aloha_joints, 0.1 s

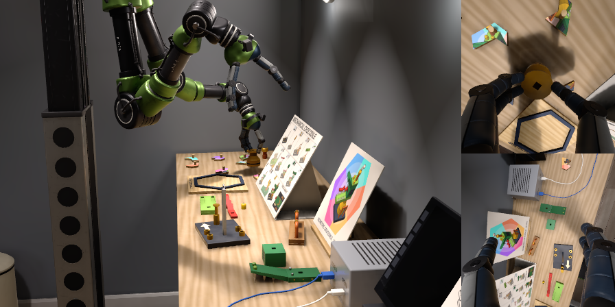R joints 46 1 140 37 -92 133, 424 -461 445, 33 -23 -91, -93 -26 -27, 126, tips 0 -75 146, 12 74 147, -12 74 147. L joints 37 15 68 41 -79 80, 519 459 101, 10 7 -99, 59 -81 0, 41, tips 0 29 144, 12 -29 146, -12 -29 146. Torso joints 817. Base. Camera 234 -1966 650, 8 97 -23, 100 -8 -1
[0.641, 0.256, 1.181, 0.714, -1.382, 1.399, 0.33, 0.000, 0.029, 0.144, 0.012, -0.029, 0.146, -0.012, -0.029, 0.146, 0.796, 0.025, 2.447, 0.643, -1.609, 2.324, 1.00, 0.000, -0.075, 0.146, 0.012, 0.074, 0.147, -0.012, 0.074, 0.147, 0.817, 0.000, 0.000, 0.000]

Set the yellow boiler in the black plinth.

[0.641, 0.249, 1.227, 0.709, -1.412, 1.425, 0.21, 0.000, 0.011, 0.139, 0.012, -0.013, 0.142, -0.012, -0.013, 0.142, 0.795, 0.025, 2.446, 0.642, -1.609, 2.324, 1.00, 0.000, -0.075, 0.146, 0.012, 0.074, 0.147, -0.012, 0.074, 0.147, 0.817, 0.000, 0.000, 0.000]
